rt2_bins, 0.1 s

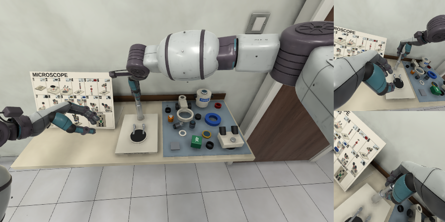R 819 116 923, 0 1 -100, 97 25 0, 14, tips 21 40 153, 34 75 155, 8 73 154. L 594 252 960, 11 -70 -70, -99 -15 0, 32, tips 21 -32 153, 33 -84 155, 9 -84 154. Base. Head -3 43. Camera 232 -5 1351, 73 -4 -68, -5 -100 0

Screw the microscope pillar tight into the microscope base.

0 127 128 128 129 127 90 254 128 128 128 128 128 128 128 128 128 128 128 128 128 128 128 186 128 128 128 128 128 128 128 128 128 128 128 128 128 128
